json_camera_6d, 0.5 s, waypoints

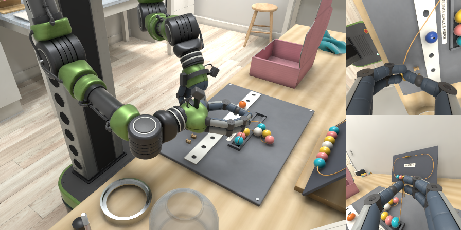R 165 3 656, 100 2 0, -2 69 -72, 0, tips 0 -7 146, 12 8 147, -12 7 147. L 55 -3 808, -2 85 53, 52 46 -72, 0, tips 0 8 128, 12 -3 129, -12 -9 132. Base. Camera 523, 0 -81 -59
{"right": {"position": [0.165, 0.003, 0.656], "rotation": [0.014, -0.720, -0.694, -0.019, 0.694, -0.720], "gripper": 0.000, "thumb": [0.000, -0.007, 0.146], "index": [0.012, 0.008, 0.147], "middle": [-0.012, 0.007, 0.147]}, "left": {"position": [0.055, -0.003, 0.808], "rotation": [0.855, -0.263, 0.447, 0.518, 0.462, -0.719], "gripper": 0.000, "thumb": [0.000, 0.008, 0.128], "index": [0.012, -0.003, 0.129], "middle": [-0.012, -0.009, 0.132]}, "base": [0.000, 0.000, 0.000]}

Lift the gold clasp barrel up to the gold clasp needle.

{"right": {"position": [0.183, -0.013, 0.675], "rotation": [0.031, -0.435, -0.900, -0.140, 0.889, -0.435], "gripper": 0.000, "thumb": [0.000, 0.002, 0.141], "index": [0.012, 0.002, 0.144], "middle": [-0.012, 0.000, 0.143]}, "left": {"position": [0.145, -0.037, 0.805], "rotation": [0.654, -0.171, 0.737, 0.755, 0.203, -0.623], "gripper": 0.000, "thumb": [0.000, 0.007, 0.128], "index": [0.012, -0.003, 0.130], "middle": [-0.012, -0.005, 0.130]}, "base": [0.000, 0.000, 0.000]}
